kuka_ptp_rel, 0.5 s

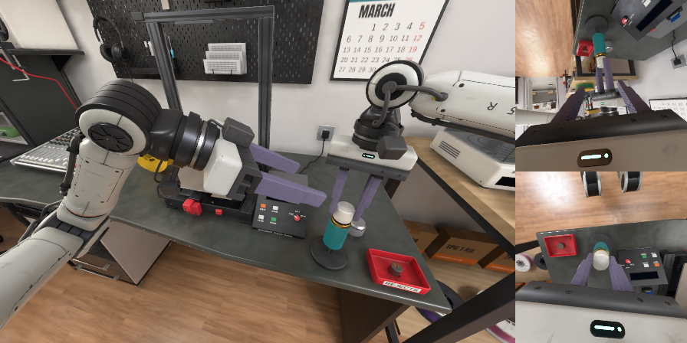R joints 109 27 -92 88 -73 96 -103, 476 -111 907, -1 1 -100, 25 97 0, 38. L joints 61 34 -31 132 76 -79 19, 411 -2 1020, 40 -78 -48, 89 45 0, 80. Torso joints 212. Base. Camera 157 20 1200, 81 19 -55, 22 -97 0

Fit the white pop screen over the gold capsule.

R: PTP_REL {A1 -0.48, A2 0.09, A3 -0.25, A4 0.40, A5 -0.46, A6 -0.50, A7 0.14}
R: GRIP(54.5)
L: PTP_REL {A1 0.01, A2 -0.02, A3 -0.03, A4 -0.06, A5 -0.01, A6 0.01, A7 -0.03}
